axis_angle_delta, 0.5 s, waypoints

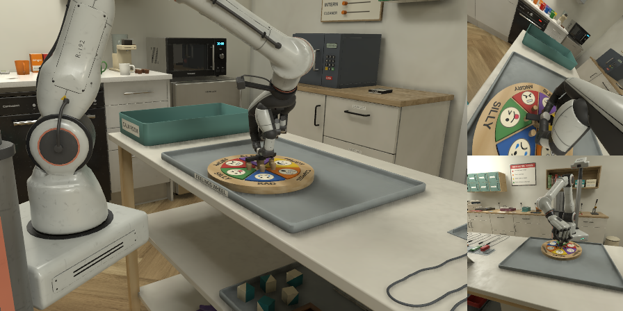R 470 -253 63, 0 1 -100, 75 66 0, 7, tips 24 46 154, 25 83 157, 9 64 89, -15 61 80, -31 59 72. Base. Camera -505 -677 366, 85 44 -28, 46 -89 1

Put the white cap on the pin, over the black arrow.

position: -0.1 -0.1 0.4; rotation: -0.74 0.68 0.02 0.5; gripper: 1.0; thumb: 0.0 -0.3 0.0; index: 0.0 0.2 0.0; middle: 0.0 0.0 0.0; ring: 0.0 0.0 0.0; little: 0.1 0.0 0.0
base: 0.0 0.0 0.0
